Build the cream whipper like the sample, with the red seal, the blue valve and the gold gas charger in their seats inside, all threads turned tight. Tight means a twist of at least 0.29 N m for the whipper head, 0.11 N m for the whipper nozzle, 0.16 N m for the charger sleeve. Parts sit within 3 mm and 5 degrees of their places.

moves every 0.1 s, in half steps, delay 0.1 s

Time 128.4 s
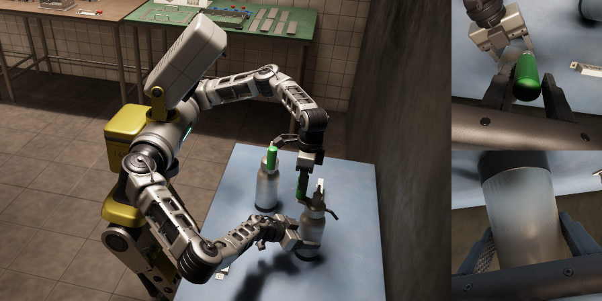C535 R573746483586543529468500595078e489694412 L560699489500600500507500600040e536647557

L500500500500382500500
L500500500500384500500e491484499
L500500500500392500500
L500498500500430500500
L500500500500474500460
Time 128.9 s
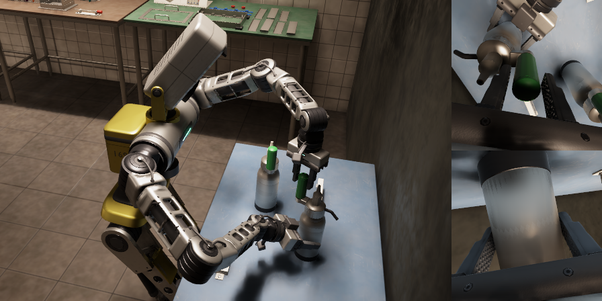C535 R573746483586543529468500595078e489694412 L560699489500600500418500558040e534644557

hold
hold
hold
L500500500499508498500
L500502500499548498500e503502501
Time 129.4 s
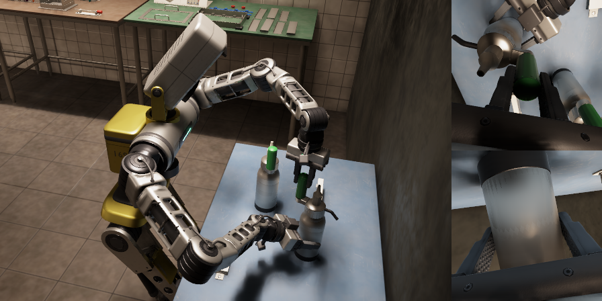C535 R573746483586543529468500595078e489694412 L560699489500600500416499554029e535644557

L500502500500592500500
L502502499500614500500e508514504
L500502500498618501500
L500502500498618501500
L500502500500618500500e507514502
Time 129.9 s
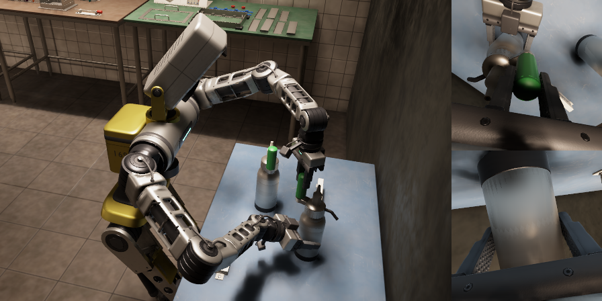C535 R573746483586543529468500595078e489694412 L560699490500600500488500599029e537648557

L500502500500618500500
L500502500498618501500
L500502500498618501500e507514502
L499502498500618500500
L499502498500618500500
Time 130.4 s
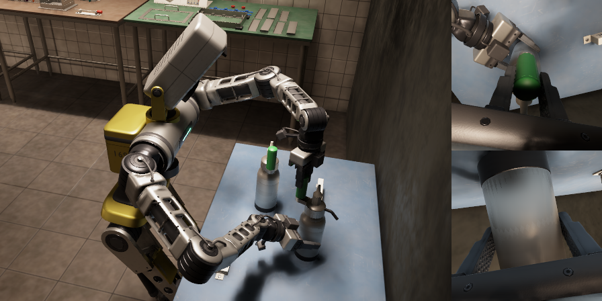C535 R573746483586543529468500595078e489694411 L560699490500600500583500556029e538651558

L500502500501618502500e504512501
L500502500501618502500
L500502500500618500500
L500502500501618502500e503510501
L500502500501618502500
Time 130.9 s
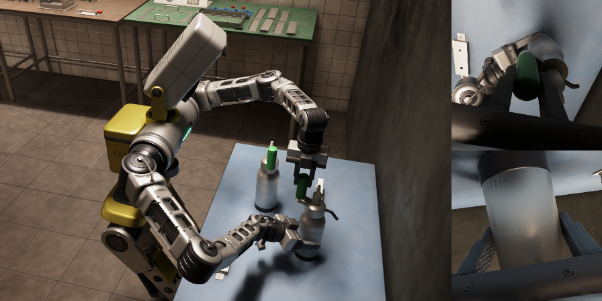C535 R573746483586543529468500595078e489694412 L560699489500600500588500453029e539655558

L500502500500618500500
L500502500500620500500e503510501
L500502500500618500500
L500502500502618499500
L500502500500618500500e502508499
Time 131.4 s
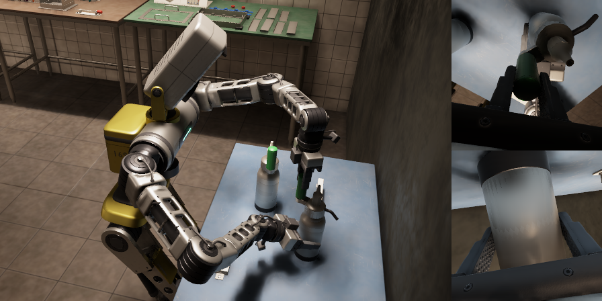C535 R573746483586543529468500595078e489694412 L560699489500600500498500400029e540658557

L500502500500618500500
L500502500500618500500
L500502500500610500512e501506497
L500502500500570500500
L500500500500526500500
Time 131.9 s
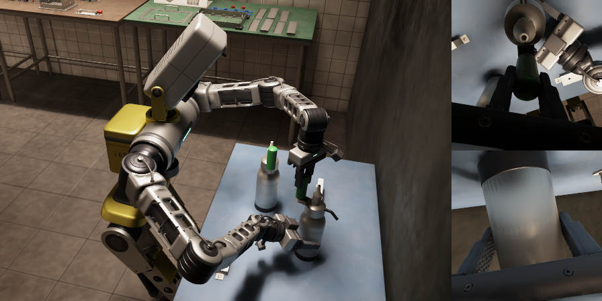C535 R573746483586543529468500595078e489694411 L560699489500600500414500450040e541659557

hold
hold
L500500500500500500500
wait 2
L500500500500452500500
L500500500500402500500
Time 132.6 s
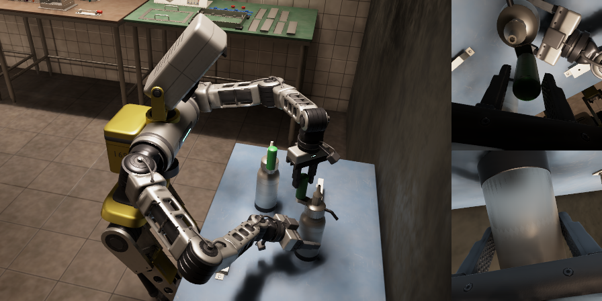C535 R573746483586543529468500595078e489694411 L560699489500600500413500451041e541659557

L500500500500384500500e498490501
L500500500500382500500
L500500500500382500500
L500500500500382500500e498488501
L500500500502382499500
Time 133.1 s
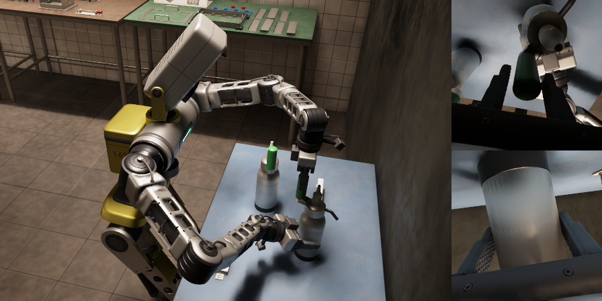C535 R573746483586543529468500595078e489694411 L560699489500600500501500400041e540657558

L500500500500382500500
L500502500500382500500e496490501
L501500502500382500500
L500498500500382500500
L500500500500382500500e496486499
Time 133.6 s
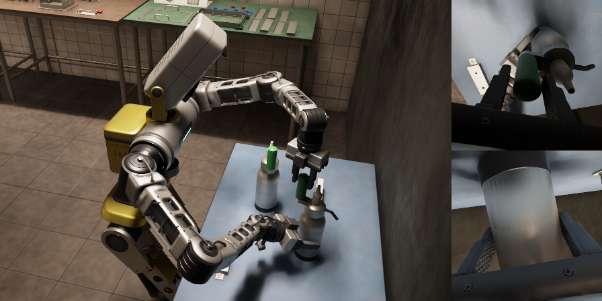C535 R573746483586543529468500595078e489694411 L560699490500600500589500455041e539655558

L500500500500382500500
L500500500500382500500
L500500500498384501500e496486499
L502500499498384501500
L500500500500382500500
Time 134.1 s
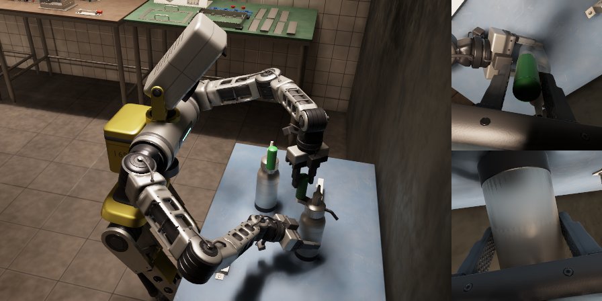C535 R573746483586543529468500595078e489694412 L560699490500600500581500558041e538651558

L500500500500382500500e492484496
L500500500500382500500
L500500500500382500500
L500500500500382500500e493484498
L500500500500382500500
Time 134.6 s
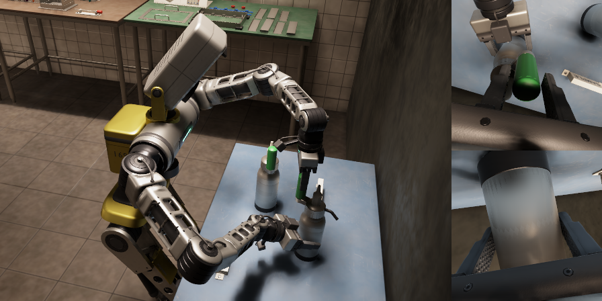C535 R573746483586543529468500595078e489694411 L560700489500600500486500599041e536647557

L500500500498382501500e490480497
L500502500498390501500
L500498500500430500500
L500500500500474500460
hold
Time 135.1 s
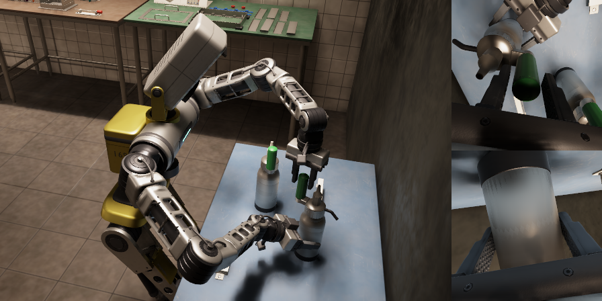C535 R573746483586543529468500595078e489694411 L560699489500600500416500554041e534644557

hold
hold
L500500500500510500500
L500500500500550500500
L500500500500592500500e507510502
